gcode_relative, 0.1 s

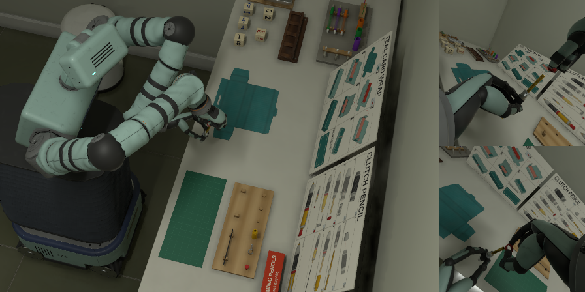R 544 -11 201, -22 9 -97, 98 0 -22, 7, tips 14 23 90, 15 47 92, 6 37 57. L 517 4 120, 87 -41 -26, -43 -90 0, 10, tips 12 -27 105, 18 -50 105, 3 -50 105. Base. Camera 791 -1051 1777, -11 52 -84, 97 24 2

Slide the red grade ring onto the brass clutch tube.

T1 G91 G1 X0.3 Y0.0 Z-1.0 A0.0 B0.0 C0.0 S4.5
T2 G91 G1 X0.0 Y0.0 Z0.0 A0.0 B0.0 C0.0 S0.0
